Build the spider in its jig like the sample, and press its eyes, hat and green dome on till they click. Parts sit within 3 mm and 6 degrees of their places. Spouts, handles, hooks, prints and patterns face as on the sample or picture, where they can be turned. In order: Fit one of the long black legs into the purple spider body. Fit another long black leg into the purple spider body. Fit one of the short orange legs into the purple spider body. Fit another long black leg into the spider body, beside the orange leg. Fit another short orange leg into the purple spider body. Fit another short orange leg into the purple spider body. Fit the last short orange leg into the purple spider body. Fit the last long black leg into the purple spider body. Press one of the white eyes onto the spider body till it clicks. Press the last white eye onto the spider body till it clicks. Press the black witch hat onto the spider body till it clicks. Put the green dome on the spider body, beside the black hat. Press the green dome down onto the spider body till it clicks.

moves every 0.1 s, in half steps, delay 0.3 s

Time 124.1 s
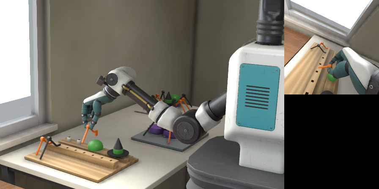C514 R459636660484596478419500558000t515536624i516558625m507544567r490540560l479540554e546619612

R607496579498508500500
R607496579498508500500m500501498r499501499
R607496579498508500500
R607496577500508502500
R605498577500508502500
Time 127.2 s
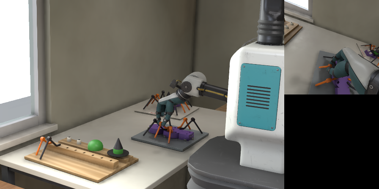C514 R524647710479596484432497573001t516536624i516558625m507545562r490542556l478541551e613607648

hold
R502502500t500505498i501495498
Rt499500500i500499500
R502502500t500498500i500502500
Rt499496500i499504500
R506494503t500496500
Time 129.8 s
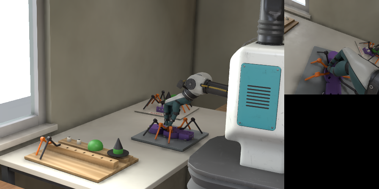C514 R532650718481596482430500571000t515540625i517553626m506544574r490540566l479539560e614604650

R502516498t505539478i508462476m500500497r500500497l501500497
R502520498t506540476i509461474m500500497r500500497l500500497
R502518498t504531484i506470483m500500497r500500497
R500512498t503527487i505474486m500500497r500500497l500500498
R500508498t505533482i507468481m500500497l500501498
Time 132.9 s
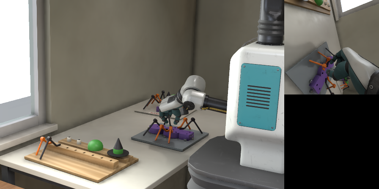C514 R533645705515584553404500528011t515528624i515564625m506543574r490540566l479539559e620615639

hold
hold
hold
Rt500505500i500496500
R500498498
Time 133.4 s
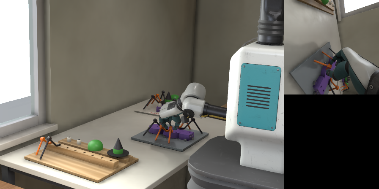C514 R533650704515582555403500526011t515528624i515564625m506543574r490540566l479539559e619619636

Rt500505500
Rt500504500i500496500
Rt500504500i500496500
R498498498t500499500i500496500
Rt500501500i500499500
R496498501t501505498i501496498m500500499r500500499
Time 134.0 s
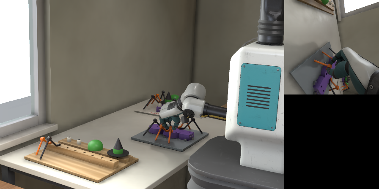C514 R533650704515582555403500526003t515534624i516560625m506543574r490540566l479539559e619619636

Rt501511497i501492497m500500497r500500497l500501498
R498498498t502513496i502490496l501500497
Rt501511497m500500497r500500497l501500497
Rm500500497r500500497l501500497
Rm500500497r500500497
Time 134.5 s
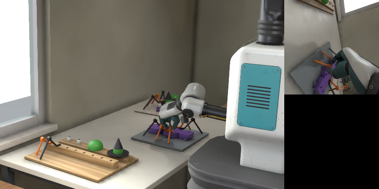C514 R533650705515582555404500526001t515535624i516558625m506544572r490540565l479539558e618620635

Ri501491497m500500497r500500497l500500498
Rm500500497r500500497l500500498
R498498498
Rm500500497r500501497l500501498
hold
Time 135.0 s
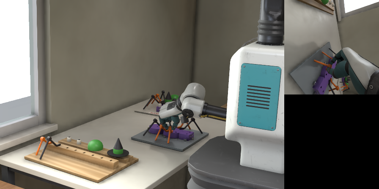C514 R533650704515582555403500526000t515535624i516557625m506544568r491540560l479539554e618620635

Rm500500497
Rm500501498r499501499l500501499
hold
Rt501505499i501495499
R500500498t500499500i500499500m500499501r501499500l500499501
Rt500498500i500502500
Rt500496500i499504500
R498492498t500494500i499507500m500500502r500500502l500500502
R498474498i499507500m500500505r499500504l500500503
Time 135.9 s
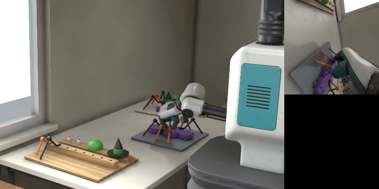C514 R533650704515582555403500526002t515535624i516558625m506545563r490541557l478541552e618620635

R496454497i500504500m500500504r499499504
R491442491502498500500m500498504r499500506
R471436478502492500500m500499504r500500504l500500502
R442436459504482499500r500501503
R418446442506474499500r500500502
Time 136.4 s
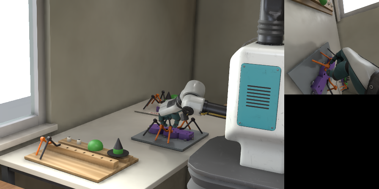C514 R532646704515582555403500526012t515528624i515566625m507544568r490540560l478540555e619618637

R405464434506470499500m500500502r500500502l501500502
R398480431506470499500m500501502
R398492429506468499500
R398496429506468499500l500500501
R400498430506468499500
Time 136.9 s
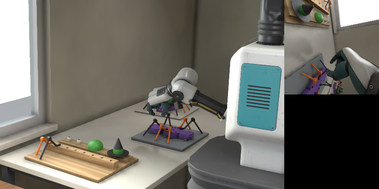C514 R517633694506580560401499510011t515528624i515566625m507542572r490540565l478540557e603625633

R400498430506468501500
R400498428506468501500l500499501
R400496428506468503500
R400496428506466503500
R400496428506466503500
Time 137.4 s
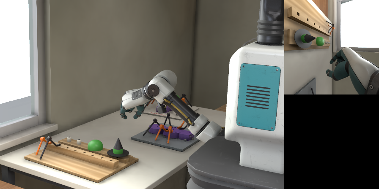C514 R490632677489577563402500482012t515528624i515566625m507543574r490540566l479540559e574634614

R400496430504468503500
R404498432504470503500
R411498437504470503500
R429500449504476503500
R451504464502484504500
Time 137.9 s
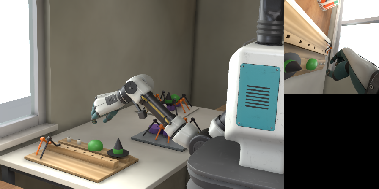C514 R464632659469573561411500455012t515528624i515566625m507543574r490540566l478539560e554630600

R475506479500490502500
R491502489
R499498496
hold
hold
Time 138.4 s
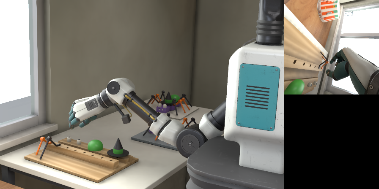C514 R447634648458571556420500440012t515528624i515566625m507543574r490540566l478539560e545625595

hold
hold
R504496498
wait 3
B500499500
B504492500
